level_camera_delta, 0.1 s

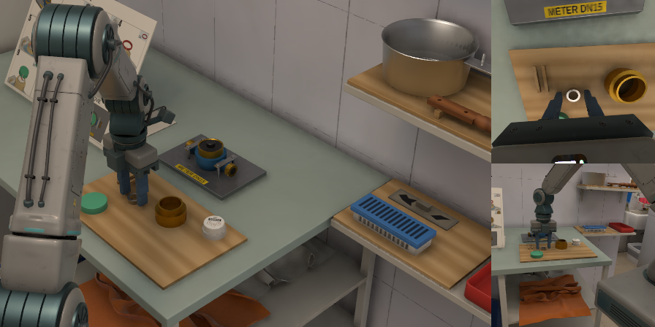R -202 960 1282, 1 100 0, 71 -1 -70, 42. Base. Camera 1786, 1 57 82, 100 -2 0

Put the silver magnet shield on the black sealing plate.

R500502500500500500500 B500500500
